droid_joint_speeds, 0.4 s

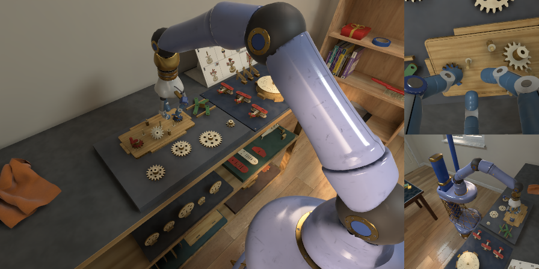R joints 8 45 4 70 -5 61 -49, 648 -57 109, 7 -2 -100, 69 72 4, 27, tips 0 -21 147, 19 11 147, -19 11 147. Torso joints 490. Base. Camera 162 329 606, 47 -53 -71, -75 -66 0

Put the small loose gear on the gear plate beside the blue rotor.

[-0.49, -0.43, -0.30, 0.90, -0.45, -1.01, 0.53, 0.81, 0.000, 0.000, 0.000, 0.000, 0.000, 0.000, 0.000, 0.000, 0.000, 0.000, 0.000, 0.000, 0.000]
